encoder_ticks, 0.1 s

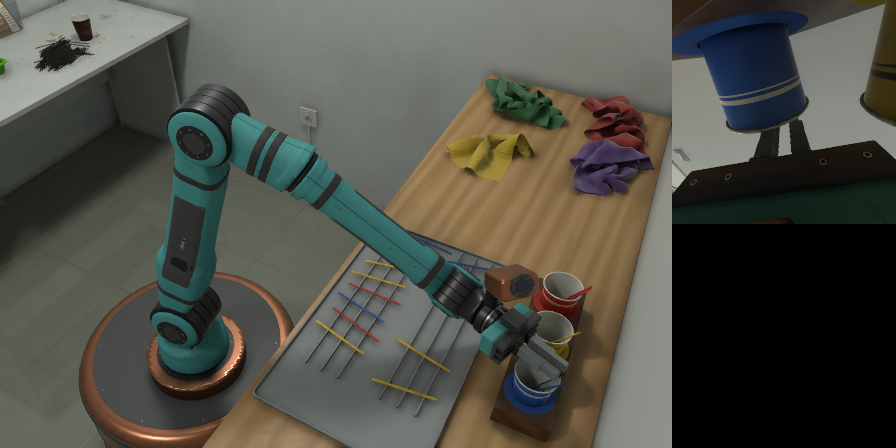R joints -34 11 114 -133 46 143, 808 365 137, 100 4 0, -4 100 0, 15. Camera 1030 -277 977, -59 46 -67, 61 79 0
1659,2170,3346,539,2573,3671,15

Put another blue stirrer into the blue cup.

1653,2155,3356,549,2573,3661,19
